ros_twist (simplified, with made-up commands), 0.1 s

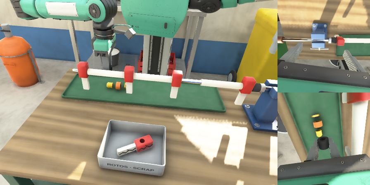R 505 -74 107, 1 0 -100, 99 16 1, 26. L 507 473 264, 0 0 -100, 0 -100 0, 110. Camera 1035 194 454, -76 -21 -62, -29 96 3

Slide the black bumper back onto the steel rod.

right_twist: {linear: {x: 0.074, y: -0.208, z: 0.033}, angular: {x: 0.00, y: 0.00, z: 0.00}}
right_gripper: {position: 0.000}
left_twist: {linear: {x: 0.000, y: 0.000, z: 0.000}, angular: {x: 0.00, y: 0.00, z: 0.00}}
left_gripper: {position: 0.110}
